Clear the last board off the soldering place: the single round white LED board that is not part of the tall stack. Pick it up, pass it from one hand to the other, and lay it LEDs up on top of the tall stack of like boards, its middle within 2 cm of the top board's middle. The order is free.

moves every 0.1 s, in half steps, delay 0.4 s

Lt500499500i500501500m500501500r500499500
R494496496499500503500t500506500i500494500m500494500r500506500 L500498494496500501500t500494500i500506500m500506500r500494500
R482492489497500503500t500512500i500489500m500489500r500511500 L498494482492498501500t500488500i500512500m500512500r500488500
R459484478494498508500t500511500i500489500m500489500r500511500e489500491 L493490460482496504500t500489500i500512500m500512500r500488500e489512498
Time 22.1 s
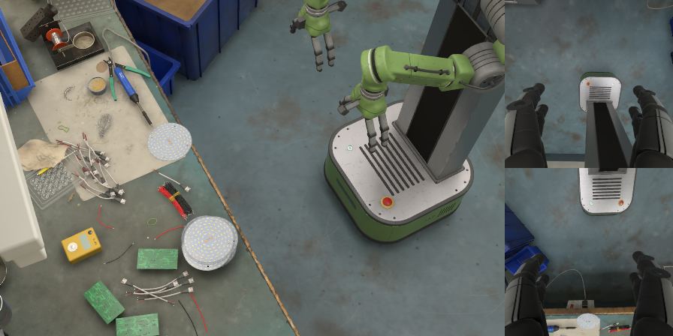C562 R544874545500600500546500411126t518426647i518574647m482574647r482426647e602839587 L574874481500600500454500589126t518574647i518426647m482426647r482574647e644837498

R433476466492496513500t500509499i500489499m500489499r500510499 L487486437472496505500t500491500i500511500m500511500r500489500
R415468455491496516500t500506500i500489500m500489500r500511500 L483480421464494506500t500494500i500511500m500511500r500489500
R405464450491496516500t500505500i500489500m500489500r500511500 L481474414460494507500t500495500i500511500m500511500r500489500
R402466449489496518500t500506500i500488500m500488500r500512500 L479472414460494507500t500495500i500511500m500511500r500489500
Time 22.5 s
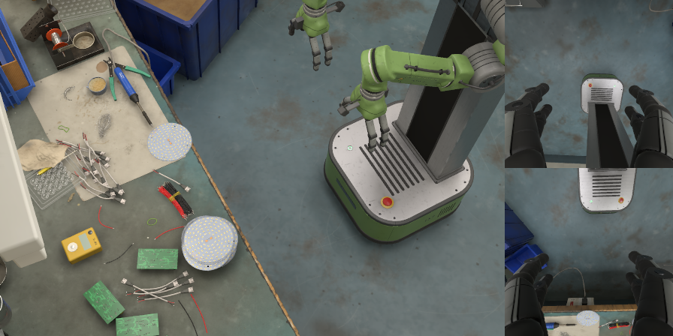C562 R540872542497600498546499411111t518437647i518564647m482564647r482436647e599839585 L573873477499600494453505588110t518563647i518437647m482437647r482563647e643838498

R403466451488496519500t500507500i500489500m500489500r500511500 L480468416459496510500t500493500i500511500m500511500r500489500
R405464450488496519500t500508500i500489500m500489500r500511500 L478462419459496510500t500492500i500511500m500511500r500489500
R407464452488496519500t500508500i500488500m500488500r500512500 L479458420460496512500t500491500i500512500m500512500r500488500
R405464450488496521500t500508500i500488500m500488500r500512500e439494464 L478452423460496512500t500491500i500512500m500512500r500488500e490510497
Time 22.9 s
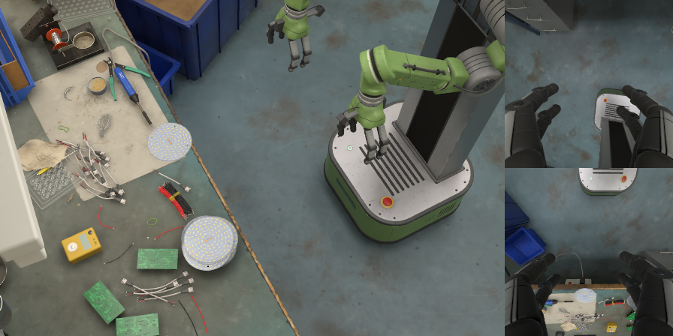C562 R521866532487599492549499413090t518444647i518551647m482551647r482449647e586839576 L569868459495595469449525582090t518556647i518450647m482450647r482550647e640841497

R405464450488496521500t500509500i500488500m500488500r500512500 L477450426458498512500t500491500i500512500m500512500r500488500
R405464450488496519500t500509500i500488500m500488500r500512500 L474444431458498512500t500492500i500512500m500512500r500488500
R405466450486496520500t500511500i500488500m500488500r500512500 L473442435458500514500t500490500i500513500m500513500r500487500
R405466450486496520500t500512500i500494500m500494500r500506500 L473436440460502514500t500488500i500506500m500506500r500494500
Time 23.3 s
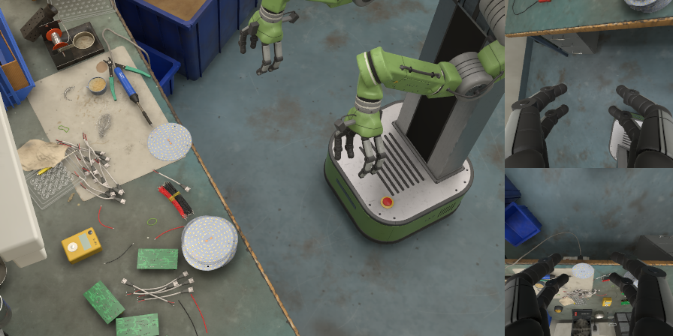C562 R501859521476596483552498415067t518454647i518537647m482537647r482463647e572838568 L564860441490582444444542571066t518545647i518463647m482463647r482537647e636844496

R405466452488496521500t500512500i500494500m500494500r500506500 L472434444460502514500t500488500i500506500m500506500r500494500
R405464452488496521500t500512500 L472428448460504514500t500487500
R405466450488496521500t500504499i500492498m500492498r500508498 L471428453461506516500t500496499i500509498m500509498r500491498
R405466450488496519500t500511496i500480493m500480493r500520493 L469424460461508516500t500489496i500519493m500519493r500481493
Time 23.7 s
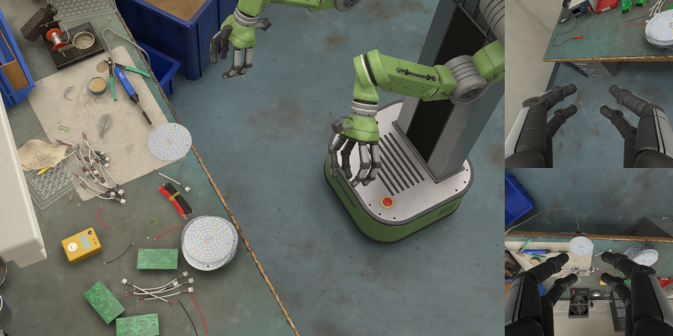C562 R481852511465590475555498416041t518467647i518524647m482524647r482476647e559835561 L558847427484562423440556557041t518533647i518477647m482477647r482523647e633846494

R405466450488494519500t500501500i500499500m500499500r500501500 L469422464460508514500t500497499i500503499m500503499r500497499
R405466452486496522500t500507498i500494498m500494498r500506498 L467422471460510514500t500498501i500494502m500494502r500506502
R405466452486496522500t500498502i500511503m500511503r500490503 L466420476462510513500t500502502
R412466454488496519500r500493502 L468424479464512512500
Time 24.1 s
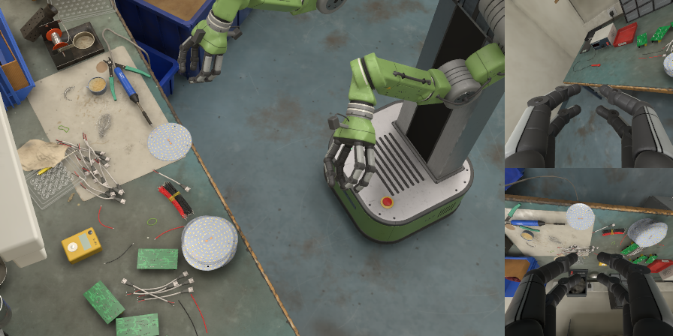C562 R460845500455583467557499418021t518478646i518515645m482515645r482485645e548829555 L552832416477538410436563543020t518522646i518486645m482486645r482514645e629848493

R421470460489496517500 L471430483468512511500
R438478468492498513500i500503501m500503501 L477448489475510508500i500499500m500499500r500501500
R459484480495498510500 L487464494484506508500
R482490491 L495482498491502503500
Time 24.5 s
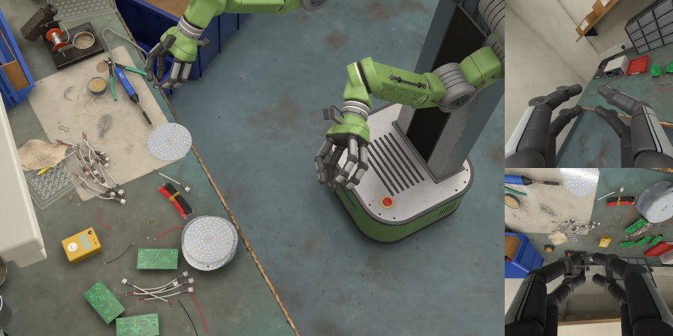C562 R441838489447574459560499420021t518480646i518517646m482517646r482483646e538819551 L544815410468511406432567530024t518520647i518481647m482481647r482519647e626849491

L500490500494502502500
Re495526498
hold
Re495522498
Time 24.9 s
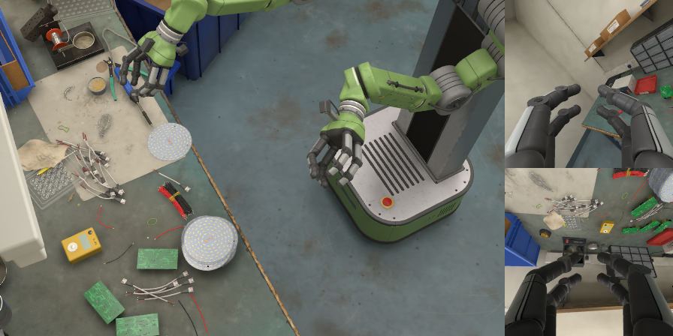C562 R431835484443569455561500421025t518479647i518520646m482520646r482480647e532812548 L540807408464497407431568525025t518520647i518480647m482480647r482520647e624849490

hold
Re495522498 L503500501
Re493524498
Re493524498 L505498502
Re493524498
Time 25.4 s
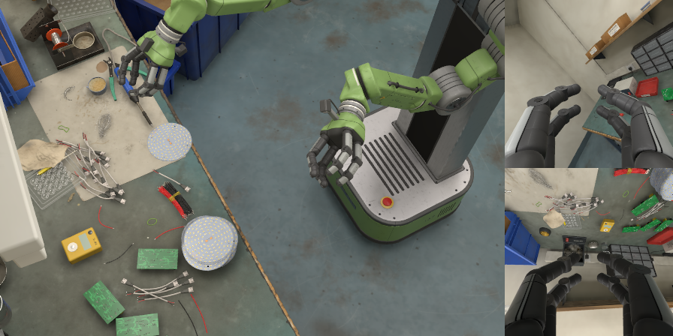C562 R431835484442568455561500421025t518479647i518520646m482520646r482480647e532813548 L540807408463496407431568525025t518520647i518480647m482480647r482520647e625850490

Re493524498
Re493524498
hold
hold
Re492502496
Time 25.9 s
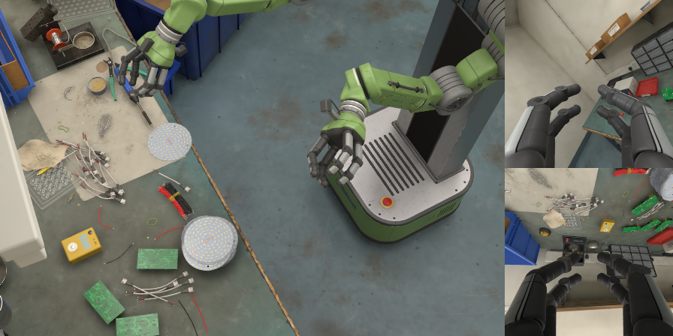C562 R431835484442569455561500421025t518479647i518520646m482520646r482480647e532813548 L540807408463496407431568525025t518520647i518480647m482480647r482520647e625850490

Re490512495
Re490512495 L503500501
Re490510497 L503502501
Re490512495 L503504501
Re490514495 L503504501
Re490516495 L503504501
L503506501
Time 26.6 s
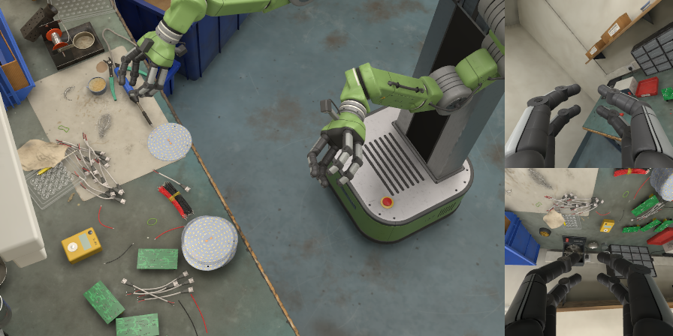C562 R431835484442569455561500421025t518479647i518520646m482520646r482480647e532813548 L540807408463496407431568525025t518520647i518480647m482480647r482520647e625850490

L500508500
L500504500
Re495502498 L503508501e497506499
L505510502e499508498
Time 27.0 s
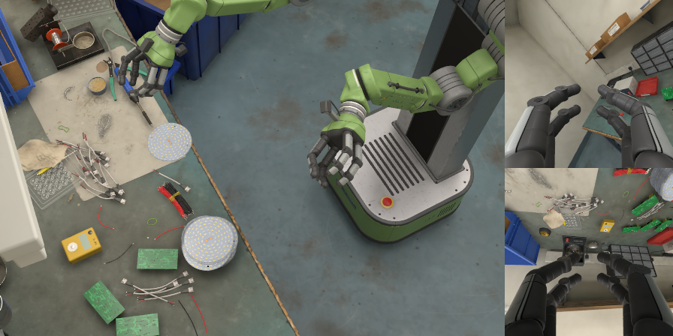C562 R431835484442568455561500421025t518479647i518520646m482520646r482480647e531816548 L541808409463496407431568525025t518520647i518480647m482480647r482520647e625852490

L503512503e497510499
L503512501e497510497
L503514501e495514498
L503512501e495514498
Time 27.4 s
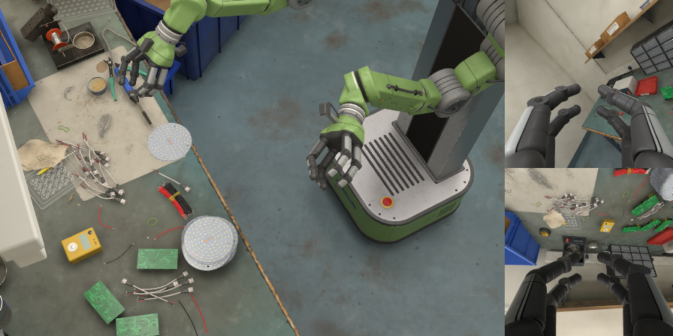C562 R431835484442568455561500421025t518479647i518520646m482520646r482480647e531817548 L540810408463496407431568525025t518520647i518480647m482480647r482520647e625853490

L503512501e495514498
L503514501e495514498
Re495502498 L503514501e495516498
Re495502498 L503514501e495516498
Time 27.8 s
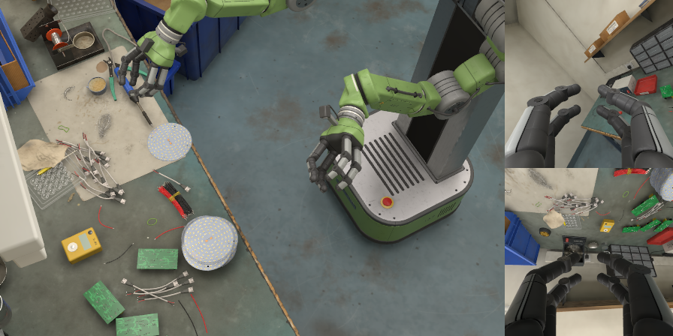C562 R431835484442569455561500421025t518479647i518520646m482520646r482480647e531818548 L541813408463496407431568525025t518520647i518480647m482480647r482520647e625856490

Re495502498 L503516501e495516498
Re495502498 L503516501e495516498
R503496501e492502496 L503516501e495516498
Re494500496 L503516501e495516498
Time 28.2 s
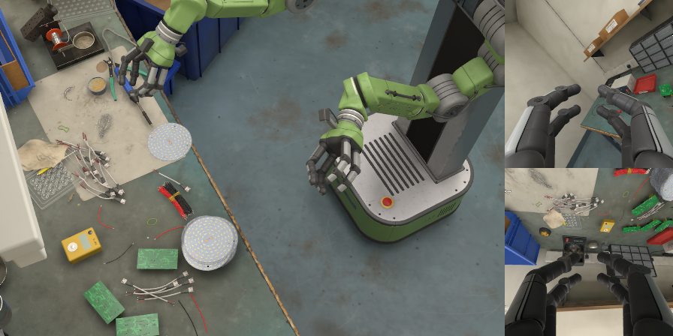C562 R431835484442569455561500421025t518479647i518520646m482520646r482480647e530820547 L541816408463496407431568525025t518520647i518480647m482480647r482520647e625859490

Re495502498 L503516501e495516498
Re495502498 L503516501e495516498
Re495504498 L503516501e496518499
L501516502e495516498
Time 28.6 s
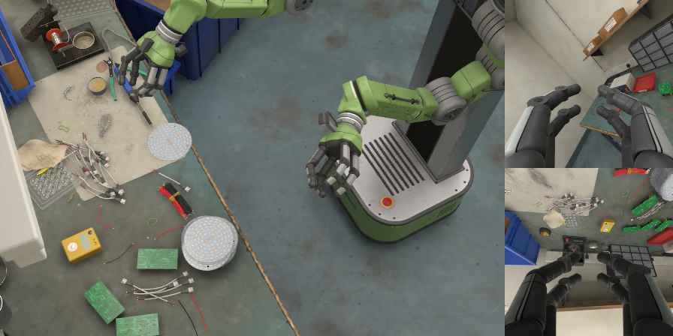C562 R431835484442568455561500421025t518479647i518520646m482520646r482480647e530821547 L541820408463496407431568525025t518520647i518480647m482480647r482520647e625863490

Re495502498 L503516501e496516499
L503516501e496516499
L503514501e496516499
Re495500498 L503514501e495514498
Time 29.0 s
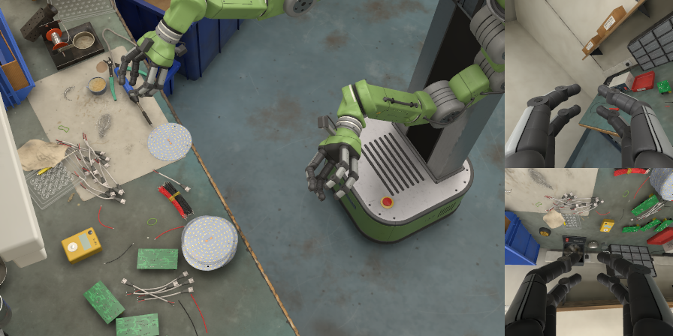C562 R431835484442568455561500421025t518479647i518520646m482520646r482480647e529822547 L541823408463496407431568525025t518520647i518480647m482480647r482520647e625867490

L503514501e496514499
L503514501e496514499
L503512501e496514499
L503512501e496512499
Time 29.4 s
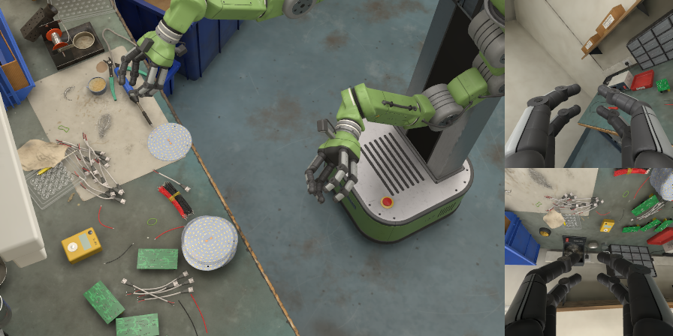C562 R431835484442568455561500421025t518479647i518520646m482520646r482480647e529823546 L540827408463496407431568525025t518520647i518480647m482480647r482520647e625870490

Re495498498 L503512501e496512499
L503512501e496510499
L501510502e496510499
L501508502e494510500
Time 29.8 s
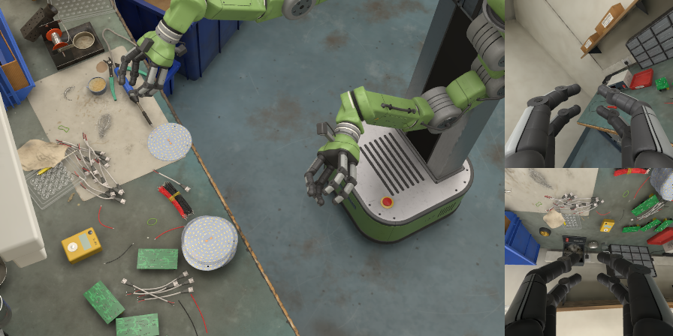C562 R431835484442568455561500421025t518479647i518520646m482520646r482480647e528824546 L541830408463496407431568525025t518520647i518480647m482480647r482520647e625873490

L503508501
Re497498499 L503508501e497506499
L503506501e497508499
L503506501
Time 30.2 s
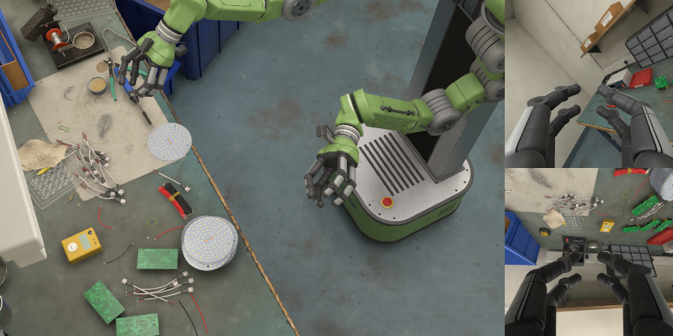C562 R431835484442568455561500421025t518479647i518520646m482520646r482480647e528825546 L540832408463496407431568525025t518520647i518480647m482480647r482520647e625876490

hold
L503502501
R503500503e497496499 Le496502499
Re497498499
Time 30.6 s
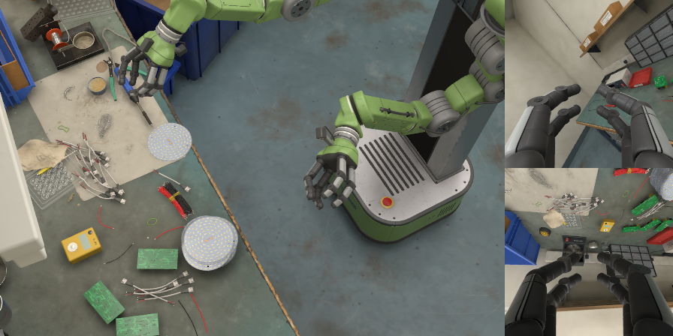C562 R431835484442568455561500421025t518479647i518520646m482520646r482480647e528825546 L540834408463496407431568525025t518520647i518480647m482480647r482520647e625877490

R503500501
hold
hold
hold
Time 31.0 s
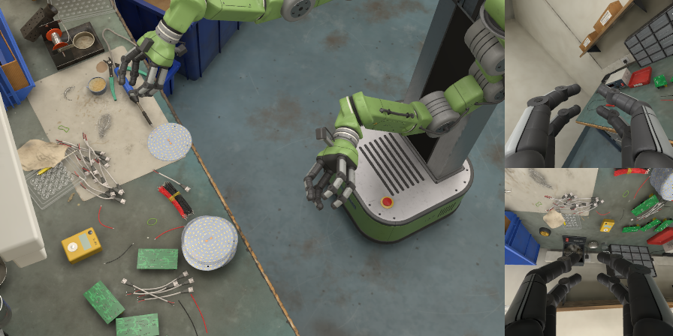C562 R431835484442569455561500421025t518479647i518520646m482520646r482480647e528825546 L541835408463496407431568525025t518520647i518480647m482480647r482520647e625878490

R503500503 L503502501
R503506503e497502499 L503506501e497504499
R503514501e497510499 L503514501e496512499
R503524501e497520499 L501524502e495524498
R503532501e497530499 L500532500e496532499
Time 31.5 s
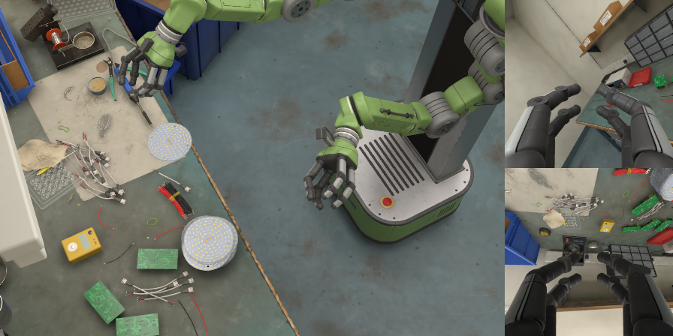C562 R431835484442568455561500421025t518479647i518520646m482520646r482480647e528826546 L541835408463496407431568525025t518520647i518480647m482480647r482520647e625878490

R503540501e497536499 L502538499e497536499
R503544501e497540499 L503544501e500538500
R503544501e497540499 L503544501e500540500
R503538503e497536499 L503540501e497538499
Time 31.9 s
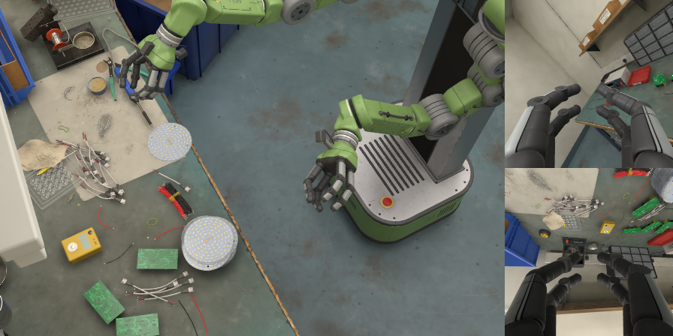C562 R431840484442569455561500421025t518479647i518520646m482520646r482480647e528830546 L540840408463496407431568525025t518520647i518480647m482480647r482520647e625883490

R503536503e497534499 L503536501e497536499
R503534501e497532499 L503534501e496536499
R503538501e497534499 L503536501e496538499
R504536501e497534499 L503538501e496538499
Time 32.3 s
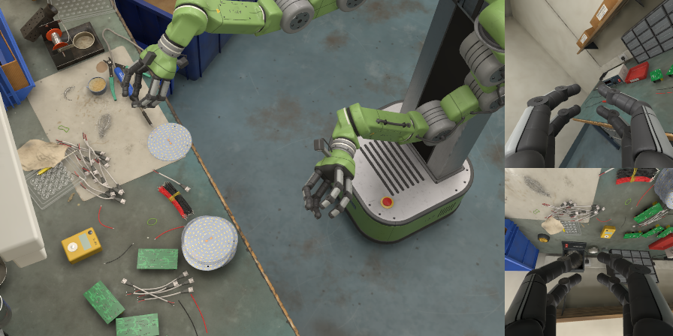C562 R431849484442569455561500421025t518479647i518520646m482520646r482480647e528839546 L540849408463496407431568525025t518520647i518480647m482480647r482520647e625891491

R504534501e497532499 L503534501e496536499
R503532501e497530499 L501534502e496534499
R503532501e497530499 L501532502e496532499
R503532503e497530499 L503532501e496532499
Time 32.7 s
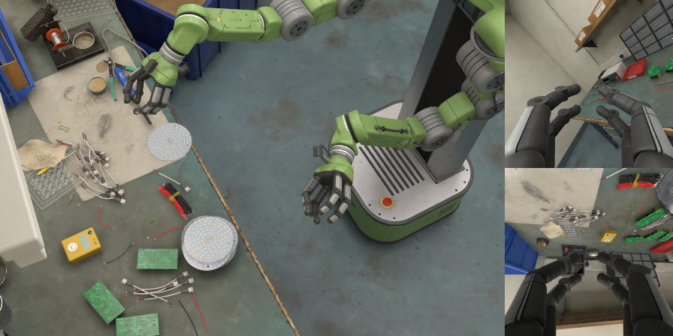C562 R431857484443569455561500421025t518479647i518520646m482520646r482480647e528847546 L541857408463496407431568525025t518520647i518480647m482480647r482520647e625898491

R503532501e497530499 L503532501e497534499
R503534501e497532499 L503534501e496534499
R503532501e497530499 L501534502e496534499
R503530501e497528499 L503532501e496532499
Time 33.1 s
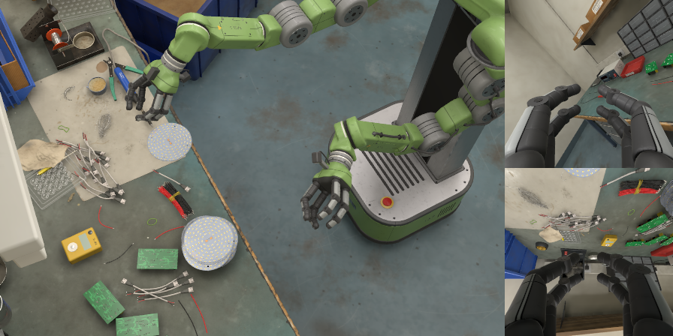C562 R431864484442569455561500421025t518479647i518520646m482520646r482480647e528854546 L540863408463496407431568525025t518520647i518480647m482480647r482520647e625905491

R503530501e497530499 L503530501e496532499
R503534501e497532499 L502534499e496534499
R503534503e497532499 L500534500e496534499
R503534501e497530499 L503532501e496532499
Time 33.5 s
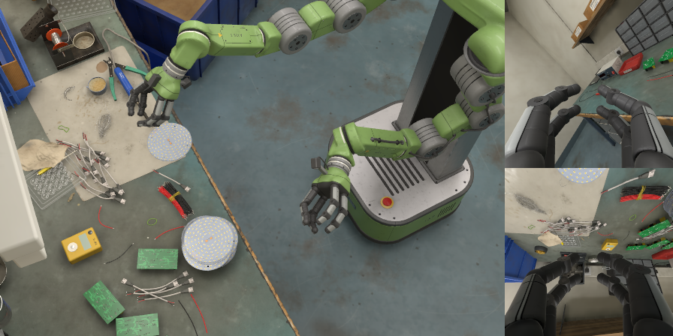C562 R431871484442569455561500421025t518479647i518520646m482520646r482480647e528861546 L540871409463496407431568525025t518520647i518480647m482480647r482520647e625913491

R503530501e497530499 L503530501e497532499
R503532501e497532499 L503534501e497534499
R503532501e497530499 L503534501e496534499
R503536501e497532499 L503534501e497534499
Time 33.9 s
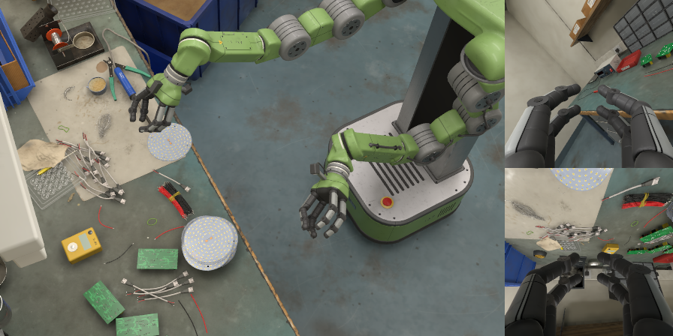C562 R431878484442569455561500421025t518479647i518520646m482520646r482480647e528868546 L540878408463496407431568525025t518520647i518480647m482480647r482520647e625920491

R503532501e497530499 L501530502e496532499
R503530503e497530499 L501530502e496532499
R503528501e497528499 L503532501e496532499
R503532501e497530499 L502534499e497534499
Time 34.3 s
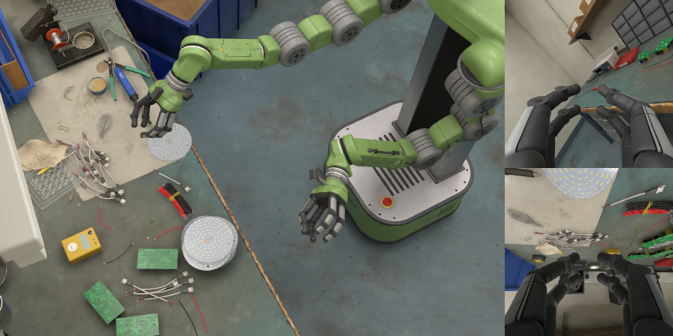C562 R431885484442569455561500421025t518479647i518520646m482520646r482480647e528875546 L541885408463496407431568525025t518520647i518480647m482480647r482520647e625927491

R503534501e497532499 L502534499e497534499
R503532501e497530499 L501532502e496532499
R503530501e497528499 L503530501e497532499
R503530501e497530499 L503530501e497532499
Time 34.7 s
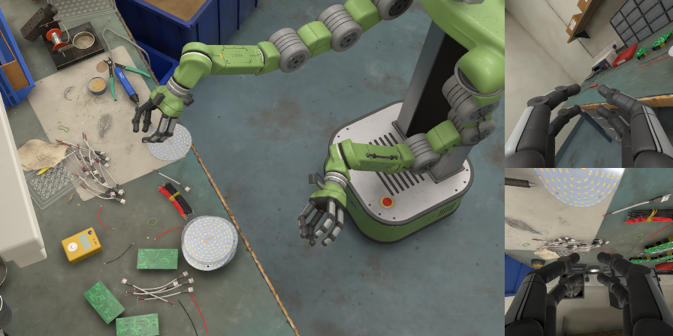C562 R431892484442569455561500421025t518479647i518520646m482520646r482480647e528882546 L541892408463496407431568525025t518520647i518480647m482480647r482520647e625934491

R503532501e497530499 L503532501e497532499
R503530501e497528499 L501532502e496532499
R503530501e497528499 L500530500e495532498
R503532501e497530499 L502532499e497532499
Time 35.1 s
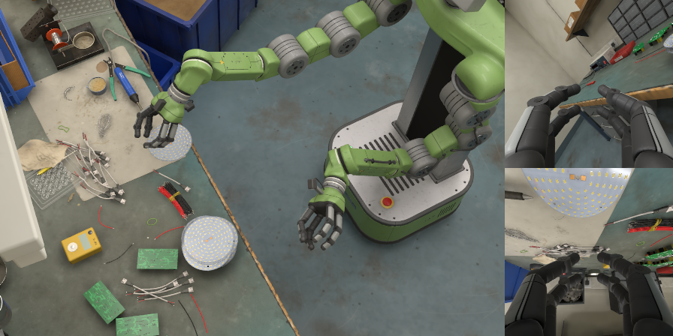C562 R431899484442569455561500421025t518479647i518520646m482520646r482480647e528889546 L541898408463496407431568525025t518520647i518480647m482480647r482520647e625940490

R503530501e497528499 L503530501e497530499
R503526501e497526499 L503526501e496530499
R503520501e495522498 L501518502e490528497
R503510501e495512498 L503512501e492518496
